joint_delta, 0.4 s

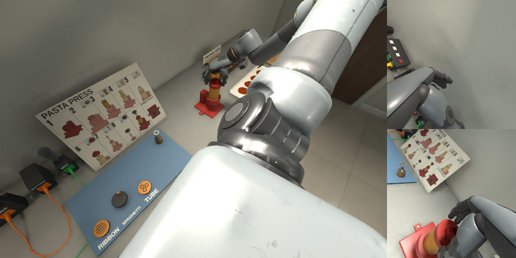R joints 34 121 -97 92 17 38 65, 349 -629 186, 1 -1 -100, 95 31 1, 62, tips 17 7 124, 27 86 125, 6 85 125, -14 43 57. L joints -18 50 38 127 -88 47 -94, 475 282 495, 50 -87 4, -82 -45 36, 96, tips 17 13 122, 29 -106 124, 6 -107 125, -18 -107 121. Torso joints 757. Base. Head -56 55. Camera 90 -59 681, 32 -47 -82, -83 -56 0

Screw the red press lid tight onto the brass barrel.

R496341572200247885304509t500496500i501504500m500505500r500498509 B500500500 E501500
